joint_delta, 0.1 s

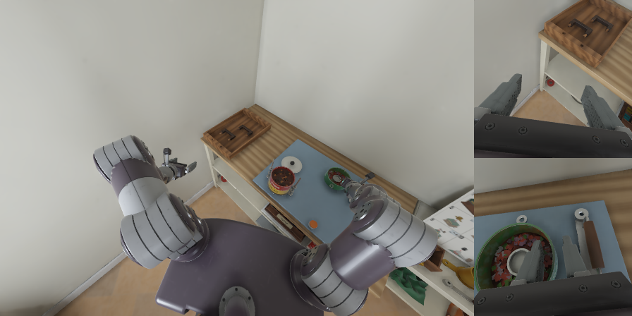R joints 32 41 78 25 164 15 12, 560 -483 866, 68 -34 -65, -45 -89 0, 32. L joints 53 -12 85 91 -64 -42 -161, 380 388 986, 78 3 -62, 3 -100 -1, 94. Torso joints 780. Base. Camera 13 18 1647, 57 15 -81, 26 -97 0

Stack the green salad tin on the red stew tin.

R500500498503499500500500 L500500500500500500499500 B500500500
